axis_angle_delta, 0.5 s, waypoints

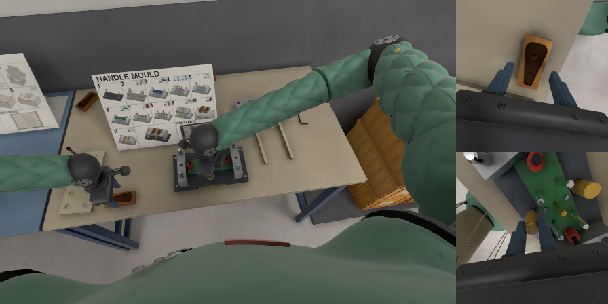R 470 2 930, 0 0 -100, 95 -33 0, 21. L 444 337 903, 0 0 -100, -100 -2 0, 62. Base. Head -9 60. Camera 129 -6 1655, 49 -8 -87, -15 -99 0

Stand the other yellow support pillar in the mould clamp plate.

right position: 0.0 0.0 -1.4; gripper: 0.0
left position: 0.0 0.0 0.0; rotation: 0.45 0.89 -0.03 0.1
base: 0.0 0.0 0.0
head: 0.1 0.0
